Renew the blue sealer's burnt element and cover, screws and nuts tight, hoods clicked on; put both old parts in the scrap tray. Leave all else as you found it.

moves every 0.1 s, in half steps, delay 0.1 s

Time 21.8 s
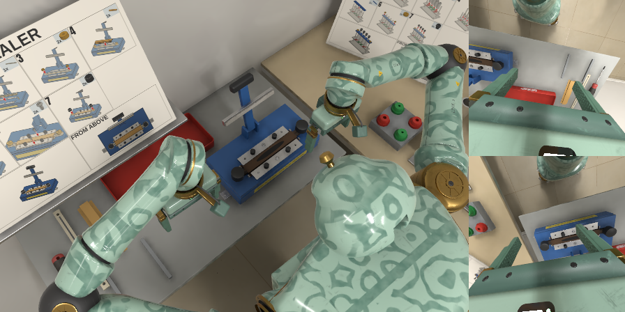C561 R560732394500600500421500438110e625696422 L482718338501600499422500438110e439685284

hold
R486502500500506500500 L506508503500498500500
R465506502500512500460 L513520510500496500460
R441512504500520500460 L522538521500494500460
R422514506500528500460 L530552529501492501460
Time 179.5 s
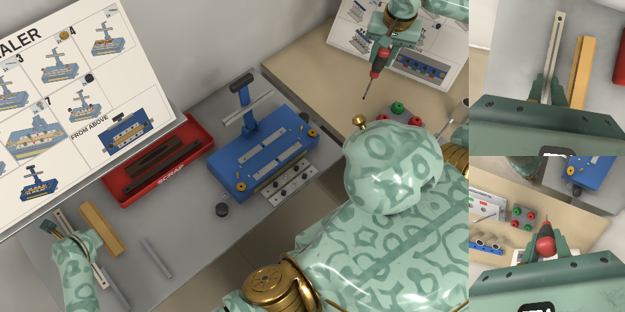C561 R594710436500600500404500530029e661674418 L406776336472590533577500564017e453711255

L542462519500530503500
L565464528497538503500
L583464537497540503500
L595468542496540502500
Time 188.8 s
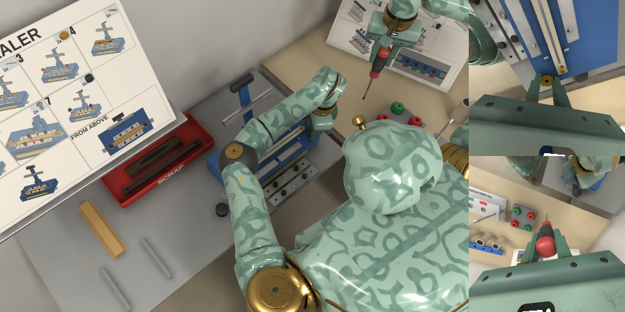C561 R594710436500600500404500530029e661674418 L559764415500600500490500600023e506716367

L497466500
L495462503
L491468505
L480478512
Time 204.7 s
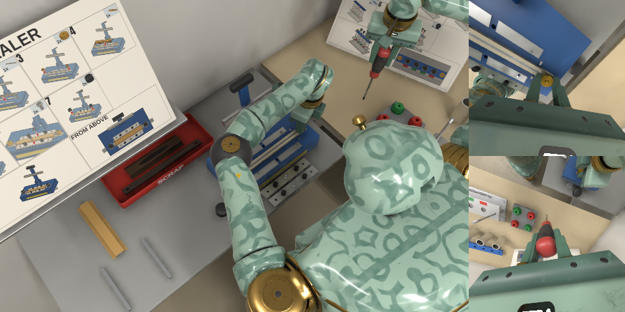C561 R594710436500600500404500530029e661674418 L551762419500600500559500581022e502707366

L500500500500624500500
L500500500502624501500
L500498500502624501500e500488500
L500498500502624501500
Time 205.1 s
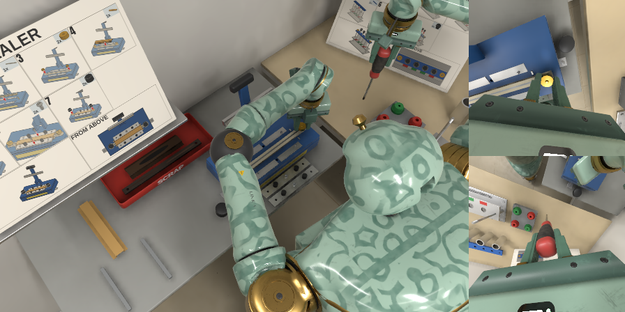C561 R594710436500600500404500530029e661674418 L551762419500600500600500504022e502702366

L501498498500624500500
L501500498500624500500
L501500498500624500500
L501500498500624500500
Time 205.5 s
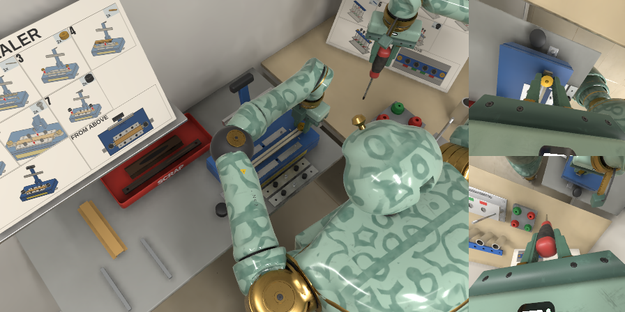C561 R594710436500600500404500530029e661674418 L551762419500600500565499424022e503700366

L501500498500624500500
L501500498500624500500
L501500498500624500500
L501500498500624500500
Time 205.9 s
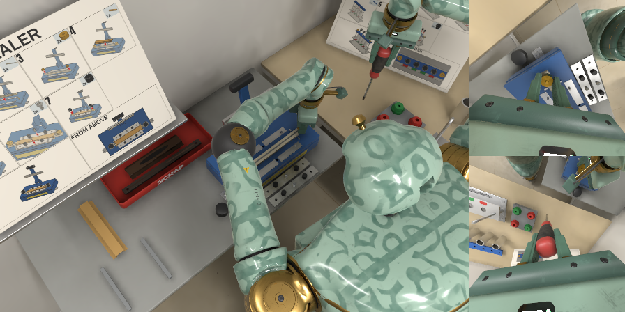C561 R594710436500600500404500530029e661674418 L551762419500600499482499402022e504696366

L501500498500624500500e503496500
L501500498500624500500
L501500498500616500500
L501500498500574500500
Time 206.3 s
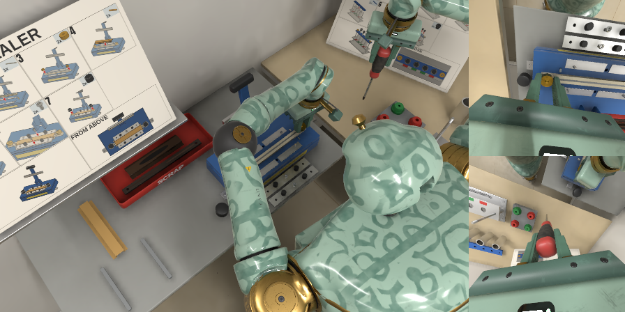C561 R594710436500600500404500530029e661674418 L551762419500600499412500453022e504695366

L501500498500528500500
hold
hold
L501500498500500500510
hold
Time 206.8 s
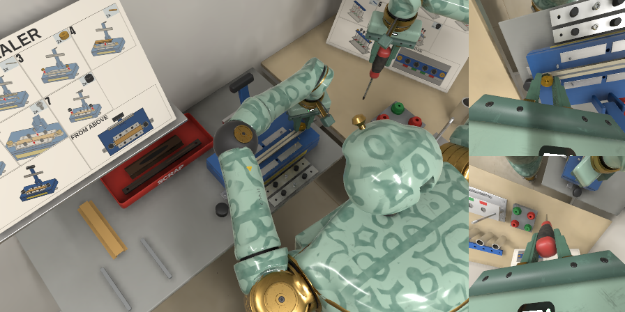C561 R594710436500600500404500530029e661674418 L551762419500600499404500473022e505694366

hold
L498498499
L498498499500492500500
L498498499500450500500
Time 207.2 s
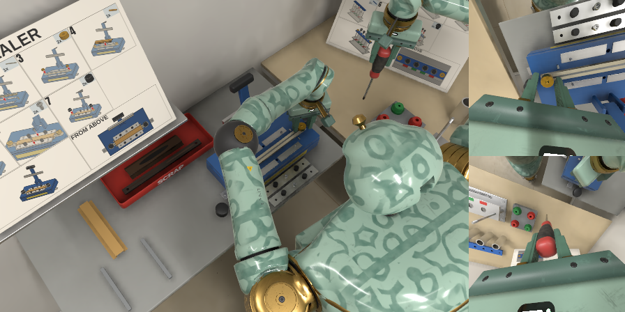C561 R594710436500600500404500530029e661674418 L551762419500600499404500473032e505694366

L500498500500406500500
L500498500501382498500
L501500498501376498500e492516501
L500500497500376500500
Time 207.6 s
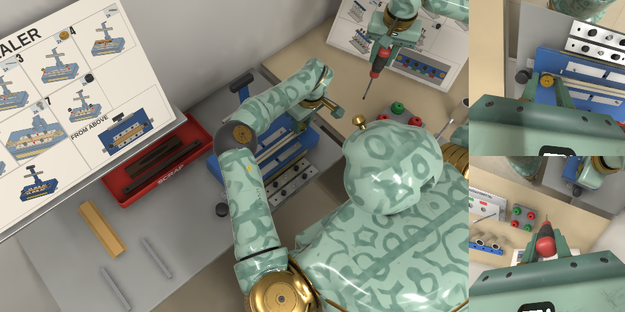C561 R594710436500600500404500530029e661674418 L551762419501600499433500426032e504695366

L500498500500376500500
L500498500500376500500
L500500500500376500500
L498500499500376500500
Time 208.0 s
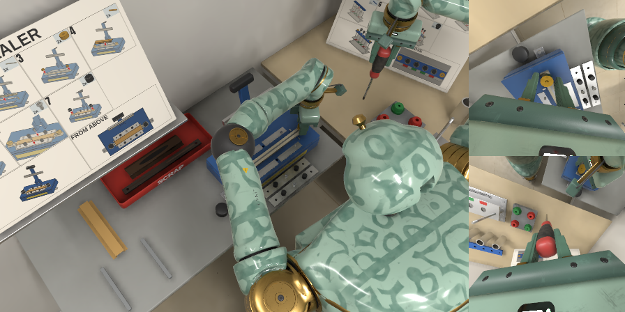C561 R594710436500600500404500530029e661674418 L551762419501600500516500401032e503697366

L498498499500376500500
L501498498500376500500e497518500
L501498498500376500500
L501500498500376500500
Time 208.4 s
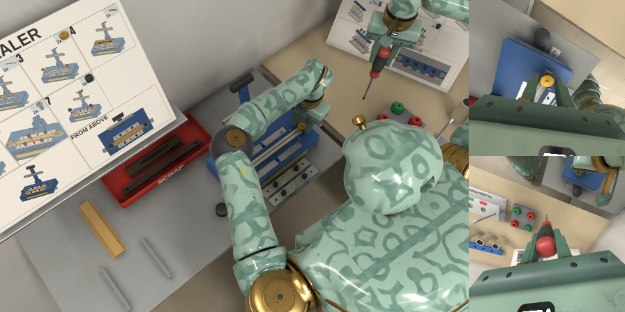C561 R594710436500600500404500530029e661674418 L551762419501600500587499451032e503700366

L498500499500376500500
L500500500500376500500
L500500500500376500500
L501500498500376500500e499524502
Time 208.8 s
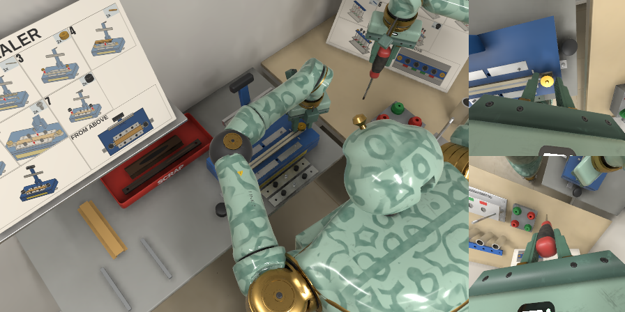C561 R594710436500600500404500530029e661674418 L551762419501600500592500538032e502703366

L500498497500376500500
L500498497500376500500
L501498498500378500500
L501500498500378500500
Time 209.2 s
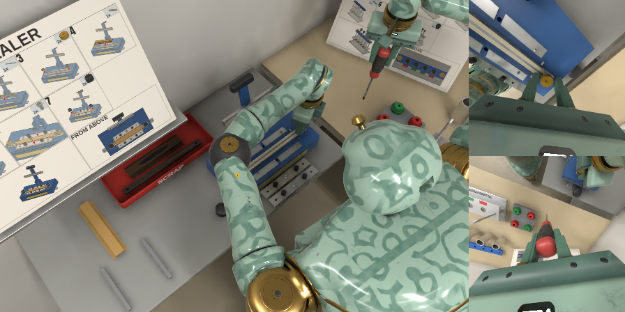C561 R594710436500600500404500530029e661674418 L551762419500600500528500596032e502708366

L501500498500376500500
L498500499498376499500e506530499
L501500498498384499500
L501500498500426500500
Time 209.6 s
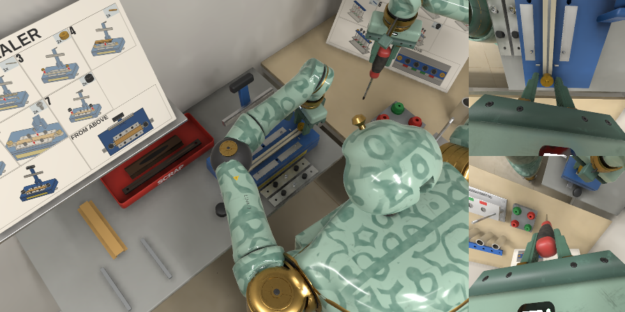C561 R594710436500600500404500530029e661674418 L551762419500600500442500582032e502713366

L501500498500472500500
L498498499500496500500
hold
hold
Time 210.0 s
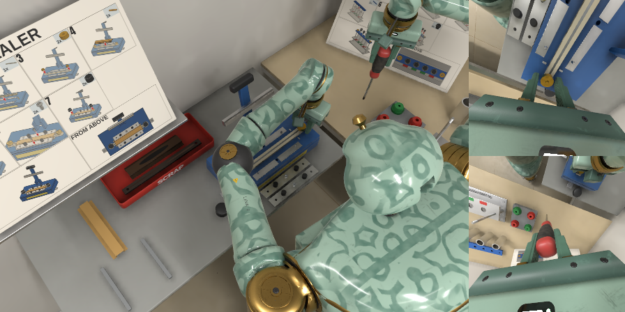C561 R594710436500600500404500530029e661674418 L551762419500600500419501558032e503715366

hold
L501500498500500500468
hold
hold
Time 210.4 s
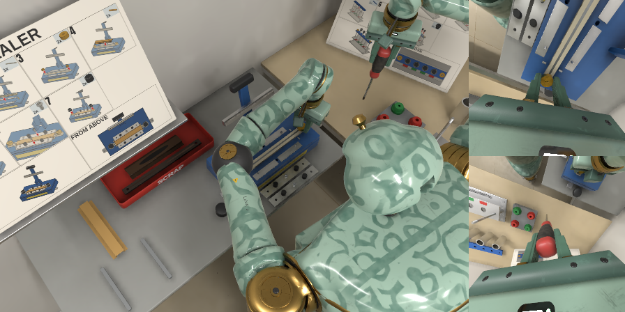C561 R594710436500600500404500530029e661674418 L551762419500600500419501558023e503715366

hold
L500500500500528500500
L500500500500576500500
L500500500500610500500
L500500500502622501500
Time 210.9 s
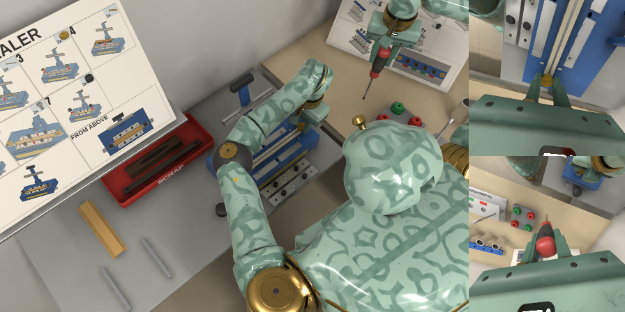C561 R594710436500600500404500530029e661674418 L551762419500600499435501576023e503713366

L500500500502624501500
L500500500502624501500
L501500498502622501500
L501500498502624501500e500486500
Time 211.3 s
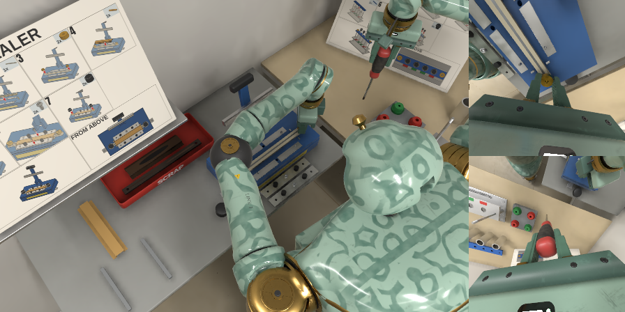C561 R594710436500600500404500530029e661674418 L551762419500600500519500598022e502708366

L501500498500624500500
L501500498500624500500
L501500498500624500500
L501500498500624500500
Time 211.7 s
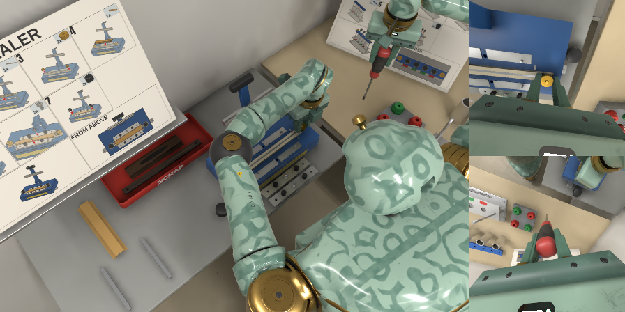C561 R594710436500600500404500530029e661674418 L551762419500600500588500547022e502704366

L501500498502624501500
L500500497502624501500
L500500497500624500500
L500500497500624500500e502492501
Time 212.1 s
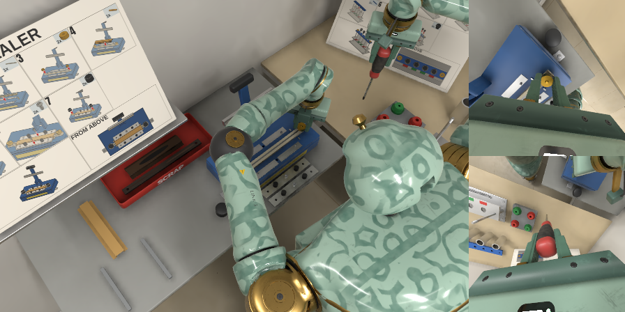C561 R594710436500600500404500530029e661674418 L551762419501600500592500460022e503700366

L500500497500624500500
L501500498502622501500
L501500498502622501500
L498500499500624500500
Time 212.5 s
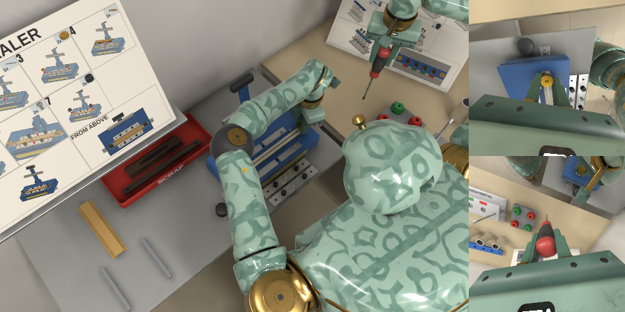C561 R594710436500600500404500530029e661674418 L551762419501600500526500403022e503698366

L498500499500624500500
L498500499502624501500
L500500500502624501500
L500500500502624501500
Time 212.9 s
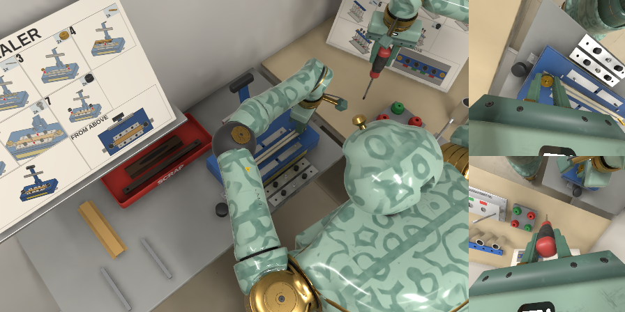C561 R594710436500600500404500530029e661674418 L551762419501600499441500419022e504695366

L500500500500598500500e503498500
L500500500500550500500
hold
hold
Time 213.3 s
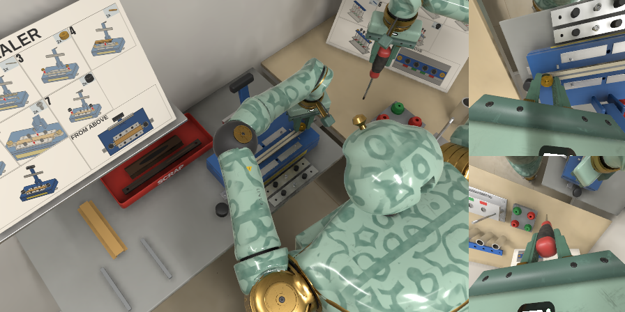C561 R594710436500600500404500530029e661674418 L551762419501600499404501473022e504694366

L500500500500500500510
hold
hold
L500498497
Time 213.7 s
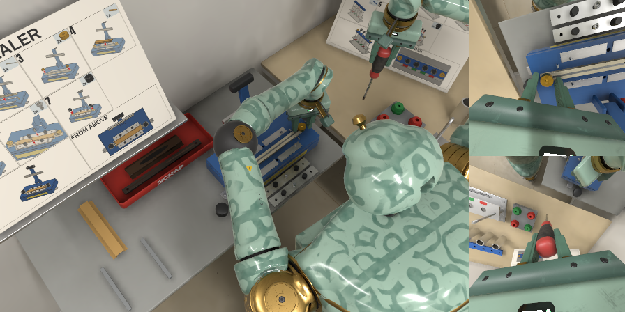C561 R594710436500600500404500530029e661674418 L551762420501600499404500474032e504694366

L500498497502492501500
L501498498500452500500
L501498498500408500500
L500500500500386500500
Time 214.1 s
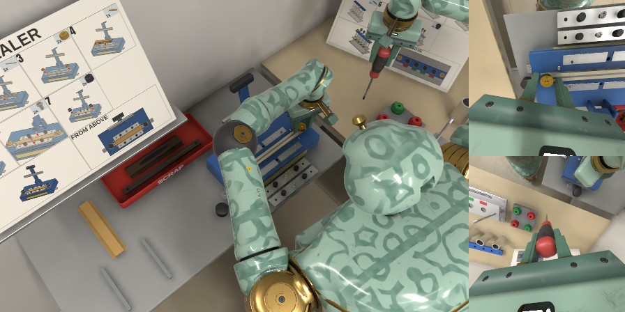C561 R594710436500600500404500530029e661674418 L551762419501600499412500452032e504694366

L500500500500384500500e494514501
L500498500500382500500
L500498497500382500500
L501498498500382500500
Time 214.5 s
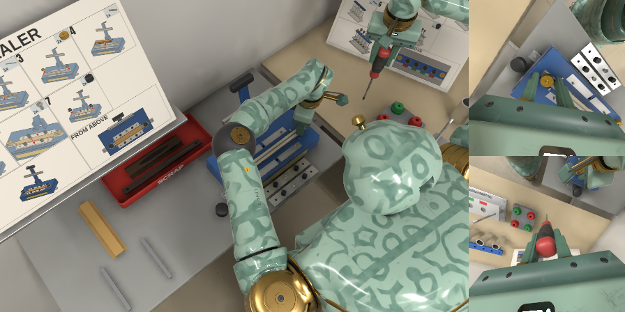C561 R594710436500600500404500530029e661674418 L551762420500600499478499402032e504696366

L501500498500382500500
L500500500500382500500
L498500499501382498500e492518501
L498498499500382500500
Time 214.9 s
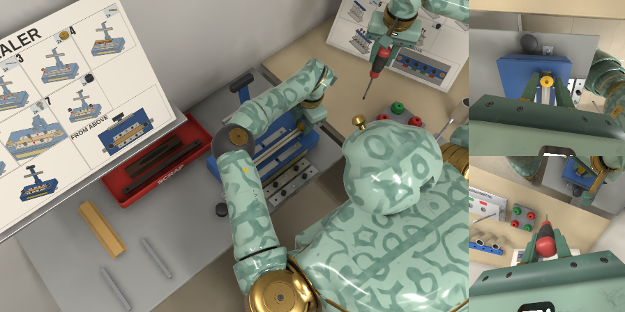C561 R594710436500600500404500530029e661674418 L551762419501600499559499419032e503698366

L500498497500382500500
L501500498502382501500
L501500498500382500500
L500500500500382500500
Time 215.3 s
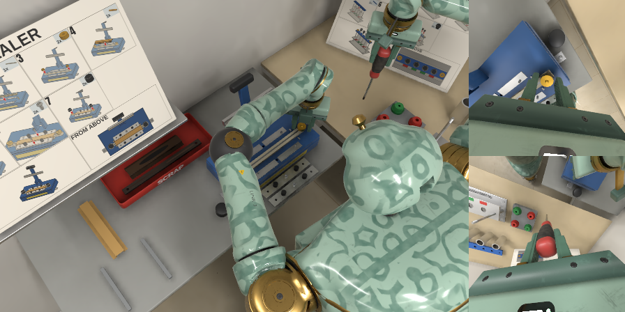C561 R594710436500600500404500530029e661674418 L551762419500600500600500492032e502701366

L500500500500382500500e500520500
L501498498500382500500
L498498499500382500500
L498500499500382500500
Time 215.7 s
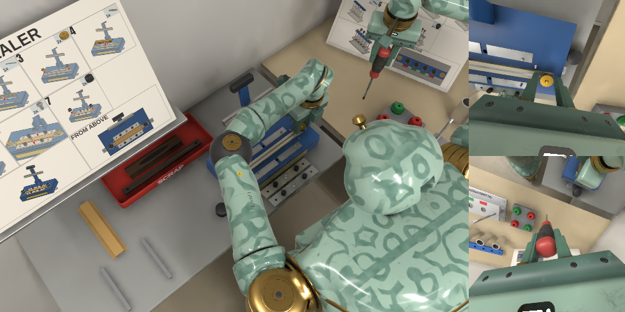C561 R594710436500600500404500530029e661674418 L551762419500600500571500570032e502705366

L500500500500382500500
L501500498500382500500
L501498498500390500500e503524500
L500500497500430500500
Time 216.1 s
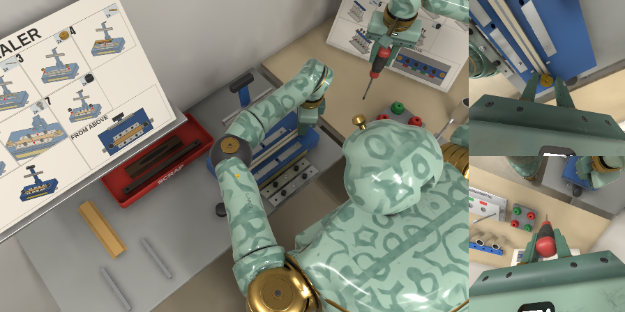C561 R594710436500600500404500530029e661674418 L551762419500600500494500600032e502708366

L500500497500474500500
L501498498500496500500
L500498500
hold
L498500499500500500468
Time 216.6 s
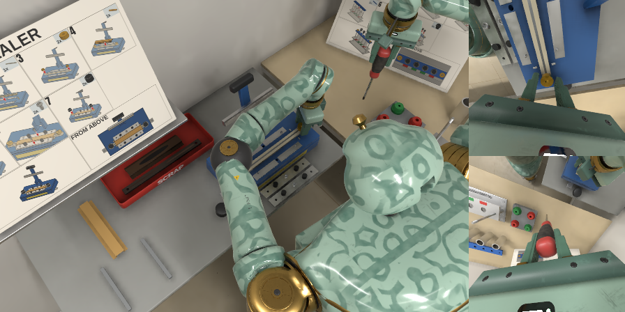C561 R594710436500600500404500530029e661674418 L551762419500600500473500596032e502711366

hold
L501498498
hold
L501498498500508500500
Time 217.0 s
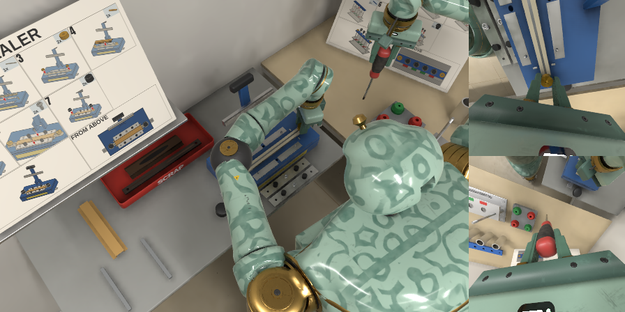C561 R594710436500600500404500530029e661674418 L551762419500600500473500596022e502711366

L501498498500548500500
L501498498500590500500
L501498498500610500500
L501498498500614500500
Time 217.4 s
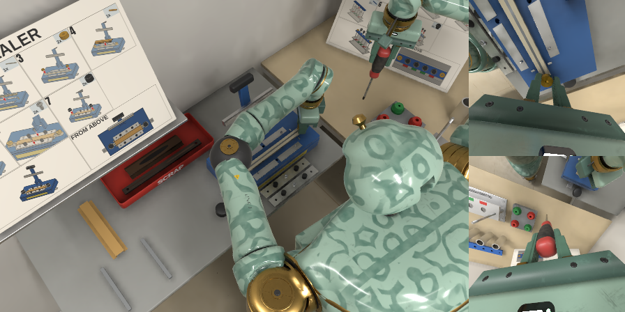C561 R594710436500600500404500530029e661674418 L551762419500600500506500600022e502709366

L501498498502616501500
L501498498502616501500
L501498498502616501500
L501498498500616500500e500490500
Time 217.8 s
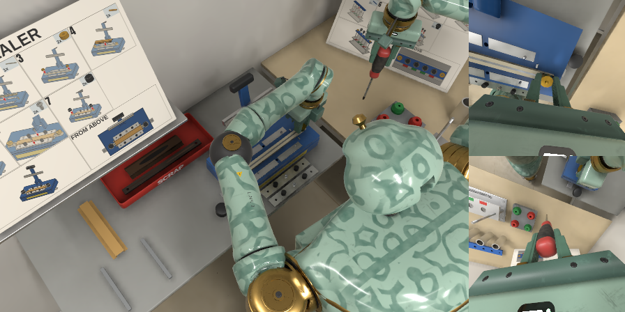C561 R594710436500600500404500530029e661674418 L551762420500600500578500563022e502704366

L500498497500616500500
L500498497500616500500
L500498497502614501500
L500498497502614501500
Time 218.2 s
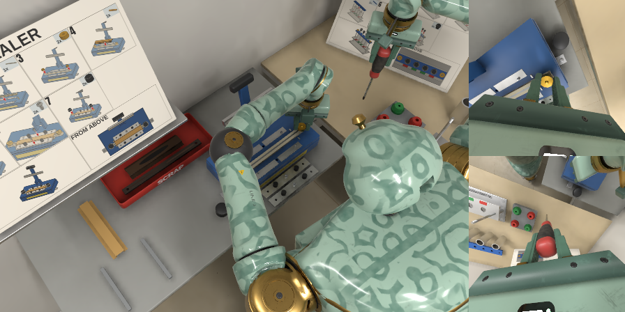C561 R594710436500600500404500530029e661674418 L551762420501600500599499484022e502701366

L500498497500616500500
L500498497500616500500
L500498497502616501500
L500498497502616501500
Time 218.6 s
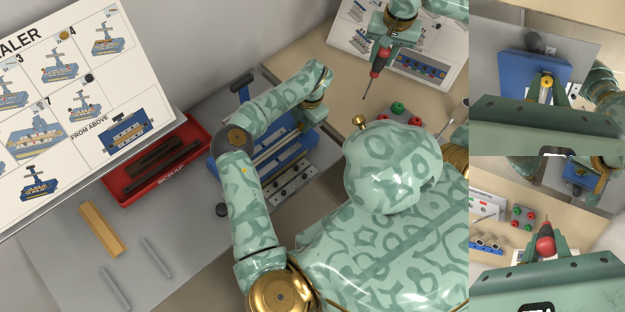C561 R594710436500600500404500530029e661674418 L551762419501600500554499416022e503698366

L498498499502614501500
L498498499502614501500e502498501
L498498499502616501500
L498498499502616501500
